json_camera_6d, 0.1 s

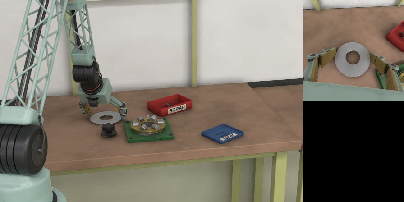R -199 60 2228, 16 51 85, 98 5 -21, 144. Base. Camera 871, -3 -93 -36
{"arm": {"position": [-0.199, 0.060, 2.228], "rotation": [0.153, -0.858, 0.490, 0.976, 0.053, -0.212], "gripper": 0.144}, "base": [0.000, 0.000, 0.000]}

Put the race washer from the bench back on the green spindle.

{"arm": {"position": [-0.199, 0.057, 2.227], "rotation": [0.154, -0.857, 0.492, 0.976, 0.053, -0.212], "gripper": 0.134}, "base": [0.000, 0.000, 0.000]}
